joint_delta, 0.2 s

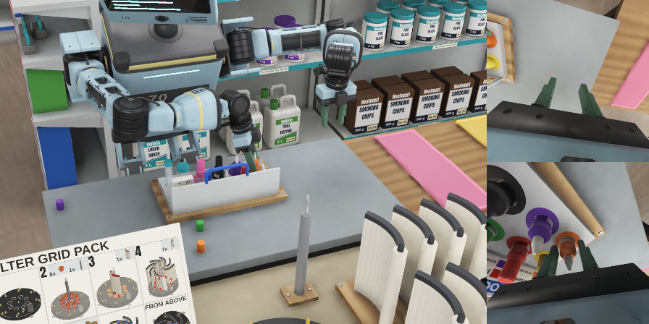R joints 118 -9 -95 94 -104 72 -135, 388 189 53, 15 27 -95, -87 50 0, 37. L joints 149 80 -107 115 100 -100 35, 412 428 169, 0 0 -100, -1 100 0, 45. Torso joints 376. Base. Camera 1914 -425 1142, -78 30 -55, 34 94 2

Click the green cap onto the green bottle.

R513503514507514511500508 L491479500495503512514494
